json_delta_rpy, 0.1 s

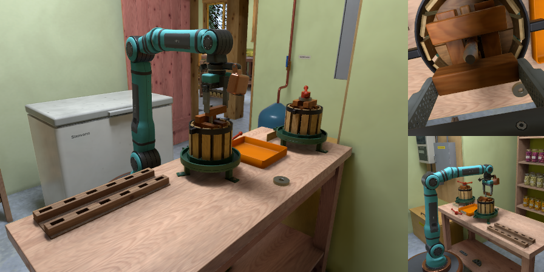R 479 393 267, 0 0 -100, -77 64 0, 93. Base. Camera 1502 406 500, -95 -5 -32, -6 100 0

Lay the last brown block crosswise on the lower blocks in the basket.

{"arm": {"position": {"x": -0.2, "y": 0.2, "z": -4.5}, "grip": 0.76}}
